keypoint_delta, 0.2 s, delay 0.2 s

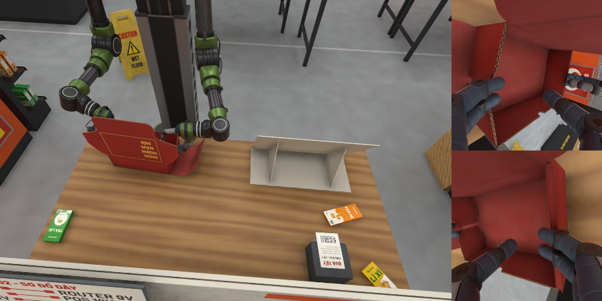R -419 853 713, 46 87 -17, -85 49 20, 25, tips 0 -20 146, 12 22 148, -12 21 148. L -218 845 672, -75 66 -2, -66 -75 8, 49, tips 0 29 145, 12 -34 146, -12 -40 147. Base. Camera 955, 2 80 61, 100 -2 0

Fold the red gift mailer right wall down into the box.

R496514500523486497484511506t500500500i500519502m500527501 L523462490531546507538518505t500500500i500507501m500509500 B500500500
